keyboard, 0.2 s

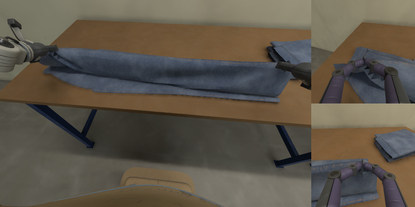R 444 272 351, 25 45 86, 96 0 -28, 0, tips 0 -9 143, 0 7 143. L -440 292 483, -22 46 86, 97 0 25, 0, tips 0 10 145, 0 -5 144. Base. Head 6 54. Camera 1210, 0 81 58, 100 0 0

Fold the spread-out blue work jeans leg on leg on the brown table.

R> a1 f16 s9 i1 L> a1 f11 s8 i1
